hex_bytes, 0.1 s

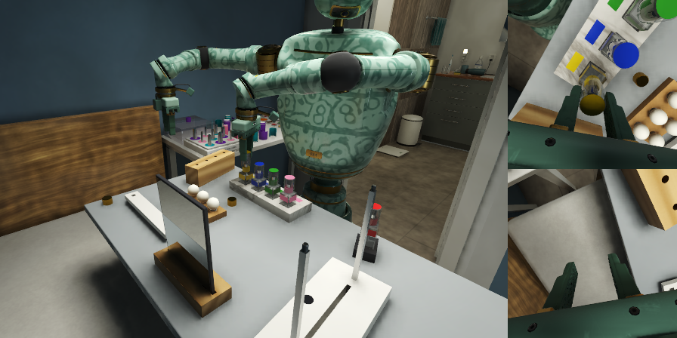R -297 318 1049, 1 100 1, 56 0 -83, 42. L -16 350 897, 0 100 -1, -42 -1 -91, 30. Base. Camera 1275, 1 41 91, 100 -2 0

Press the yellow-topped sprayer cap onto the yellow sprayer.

8008008008008008009DF80C800813800800800FEE800800800
